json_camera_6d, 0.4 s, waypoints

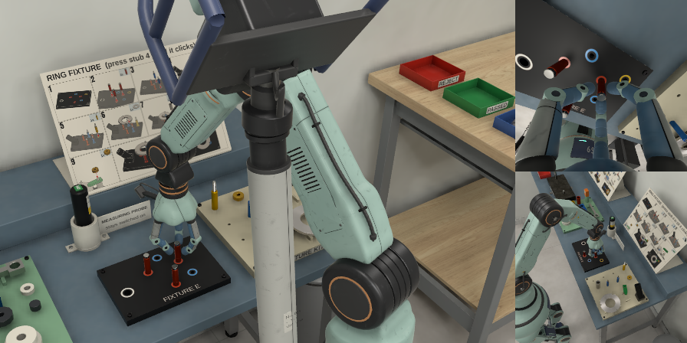R -174 163 1405, -2 82 57, 86 -28 43, 21, tips 0 -19 146, 16 9 146, -16 9 146. Base. Camera 978, 2 -82 -57
{"arm": {"position": [-0.174, 0.163, 1.405], "rotation": [-0.512, -0.500, 0.699, 0.859, -0.279, 0.429], "gripper": 0.021, "thumb": [0.000, -0.019, 0.146], "index": [0.016, 0.009, 0.146], "middle": [-0.016, 0.009, 0.146]}, "base": [0.000, 0.000, 0.000]}

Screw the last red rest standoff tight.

{"arm": {"position": [-0.174, 0.161, 1.405], "rotation": [-0.995, -0.073, 0.067, 0.097, -0.566, 0.819], "gripper": 0.023, "thumb": [0.000, -0.020, 0.146], "index": [0.016, 0.009, 0.146], "middle": [-0.016, 0.009, 0.146]}, "base": [0.000, 0.000, 0.000]}
